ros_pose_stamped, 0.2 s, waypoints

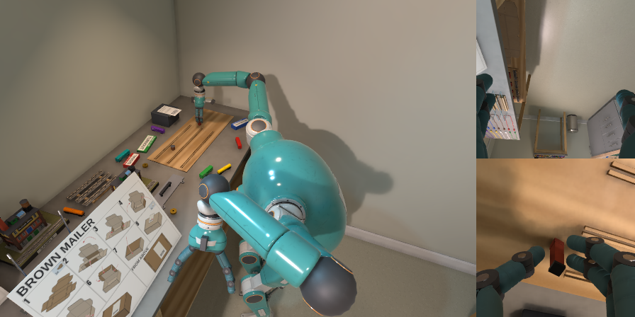R 352 -647 47, 0 -1 -100, 9 100 -1, 22, tips 0 -20 145, 12 20 146, -12 19 146. L 299 381 207, 12 47 -88, -96 27 1, 126, tips 0 75 145, 12 -74 147, -12 -74 147. Base. Camera 273 717 866, -9 -77 -63, -100 6 6
right_pose: {position: {x: 0.3519, y: -0.6474, z: 0.0469}, orientation: {x: 0.047, y: 0.999, z: -0.004, w: 0.001}}
right_gripper: {position: 0.0224}
right_thumb: {thumb_x: 0.0000, thumb_y: -0.0203, thumb_z: 0.1454}
right_index: {index_x: 0.0115, index_y: 0.0197, index_z: 0.1462}
right_middle: {middle_x: -0.0115, middle_y: 0.0188, middle_z: 0.1464}
left_pose: {position: {x: 0.2992, y: 0.3815, z: 0.2074}, orientation: {x: -0.586, y: 0.771, z: 0.154, w: 0.195}}
left_gripper: {position: 0.1261}
left_thumb: {thumb_x: 0.0000, thumb_y: 0.0752, thumb_z: 0.1454}
left_index: {index_x: 0.0115, index_y: -0.0741, index_z: 0.1465}
left_middle: {middle_x: -0.0115, middle_y: -0.0741, middle_z: 0.1465}
base: {forward: 0.0000, left: 0.0000, turn_left: 0.000}

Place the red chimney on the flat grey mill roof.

right_pose: {position: {x: 0.3520, y: -0.6474, z: 0.0472}, orientation: {x: 0.047, y: 0.999, z: -0.004, w: 0.002}}
right_gripper: {position: 0.0142}
right_thumb: {thumb_x: 0.0000, thumb_y: -0.0153, thumb_z: 0.1454}
right_index: {index_x: 0.0115, index_y: 0.0157, index_z: 0.1461}
right_middle: {middle_x: -0.0115, middle_y: 0.0148, middle_z: 0.1463}
base: {forward: 0.0000, left: -0.0001, turn_left: 0.000}
